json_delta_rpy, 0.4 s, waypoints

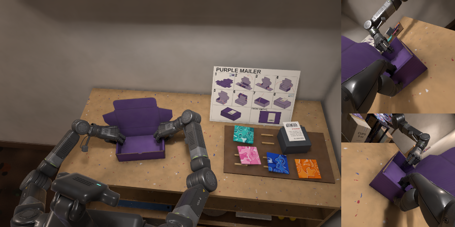R 586 -111 46, 10 20 -97, -19 97 18, 14, tips 14 37 122, 23 66 125, 5 65 125, -10 41 59, -22 41 54. L 553 114 40, 20 -18 -96, -10 97 -21, 5, tips 16 -38 123, 23 -58 124, 6 -58 124, -10 -43 55, -22 -42 50. Base. Camera -199 -300 1241, 62 11 -77, 12 -99 -5

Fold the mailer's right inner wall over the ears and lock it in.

{"right": {"position": {"x": 1.8, "y": -1.1, "z": 2.3}, "rotation": {"roll": 6.4, "pitch": 1.6, "yaw": -0.4}, "grip": 0.00, "thumb": {"thumb_x": 3.8, "thumb_y": 23.1, "thumb_z": -9.5}, "index": {"index_x": -1.8, "index_y": -18.7, "index_z": -6.2}, "middle": {"middle_x": -0.1, "middle_y": -19.0, "middle_z": -8.4}, "ring": {"ring_x": 0.0, "ring_y": 0.1, "ring_z": -0.2}, "little": {"little_x": 0.2, "little_y": 0.0, "little_z": 0.0}}, "left": {"position": {"x": -3.8, "y": 2.0, "z": -20.2}, "rotation": {"roll": 0.7, "pitch": 1.9, "yaw": 0.1}, "grip": 0.00, "thumb": {"thumb_x": 1.6, "thumb_y": -12.7, "thumb_z": -4.3}, "index": {"index_x": -0.9, "index_y": 5.9, "index_z": -1.9}, "middle": {"middle_x": -0.3, "middle_y": 5.5, "middle_z": -2.2}, "ring": {"ring_x": 0.8, "ring_y": 1.4, "ring_z": 0.6}, "little": {"little_x": 0.4, "little_y": 0.0, "little_z": 0.1}}, "base": {"forward": 0.1, "left": 0.1, "turn_left": 0.0}}
